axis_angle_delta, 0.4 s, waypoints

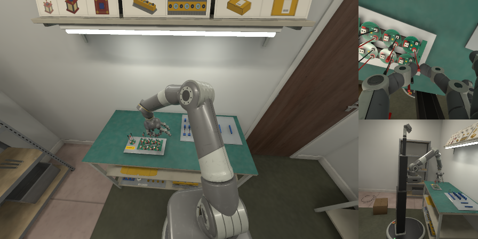R 596 249 157, 1 -11 -99, 9 -99 11, 1, tips 0 -13 176, 30 97 175, 0 12 178, -30 98 175. Base. Head -7 46. Camera 20 147 896, 69 -9 -72, -12 -99 0

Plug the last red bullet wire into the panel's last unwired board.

position: 0.0 0.0 -0.3; rotation: 0.32 -0.79 0.53 0.1; gripper: 0.0; thumb: 0.0 0.7 -0.3; index: 0.0 0.1 -0.1; middle: 0.0 -1.1 -0.5; ring: 0.0 0.0 0.0
base: 0.0 0.0 0.0
